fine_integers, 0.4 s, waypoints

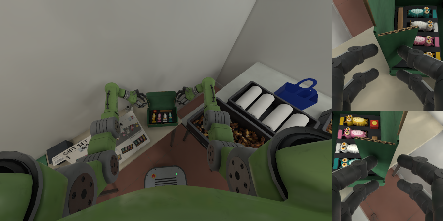R 630 -145 954, 12 70 -71, 99 -5 12, 24, tips 18 -20 146, 18 20 147, -18 20 147, -18 -20 146. L 631 112 953, 10 -70 -71, -99 -3 -12, 23, tips 18 19 146, 18 -20 147, -18 -20 147, -18 20 147. Base. Head -5 58. Camera 104 -6 1655, 53 -5 -85, -9 -100 0
62971,-14545,95447,-18026,-18076,-8635,2377,1809,-1979,14649,1842,1998,14666,-1842,2000,14652,-1842,-1986,14638,63095,11156,95348,17862,-18235,8477,2323,1809,1927,14642,1842,-1995,14664,-1842,-1973,14678,-1842,1989,14677,0,0,0,-873,10126

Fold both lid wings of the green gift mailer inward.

63151,-13352,95311,-18047,-18030,-8644,1335,1806,-1507,14652,1842,1477,14667,-1842,1500,14652,-1842,-1529,14639,63264,9942,95304,17883,-18195,8496,1485,1812,1635,14641,1842,-1587,14619,-1842,-1556,14629,-1842,1572,14628,-7,-6,-3,-875,10126
